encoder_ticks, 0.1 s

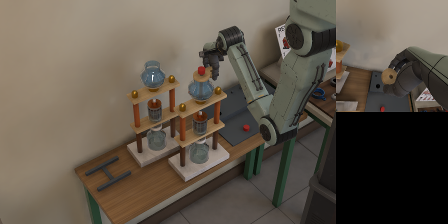R joints 18 3 121 -9 -88 11, 544 -165 334, 1 -1 -100, 85 -53 1, 50, tips 20 20 149, 31 90 150, 8 89 150, -14 52 67. Torso joints 790. Base. Camera -410 994 1509, 53 -51 -68, -71 -71 -2
2255,2088,3424,1951,1050,2174,50,20,20,149,31,90,150,8,89,150,-14,52,67,790,0,0,2048

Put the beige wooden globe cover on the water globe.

2198,2126,3451,1951,980,2163,35,21,36,147,30,81,149,8,82,148,-14,52,67,790,0,0,2048
